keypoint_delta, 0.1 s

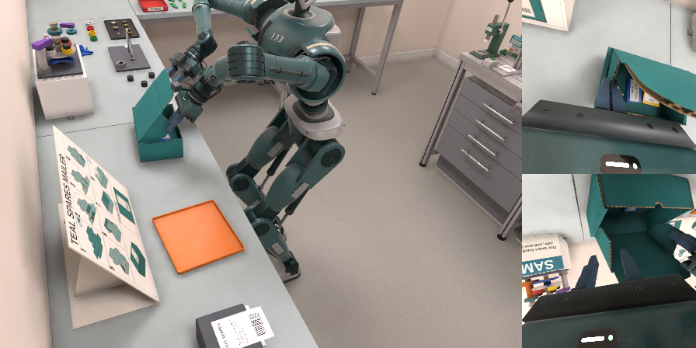R -271 761 1369, -62 52 -59, 69 0 -72, 40. L -230 795 1159, -62 76 -20, -33 -3 94, 2. Base. Camera 915, 5 64 77, 100 -8 0

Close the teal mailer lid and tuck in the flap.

R497503507500490488505492493 L498502499504503495502503504 B500500500
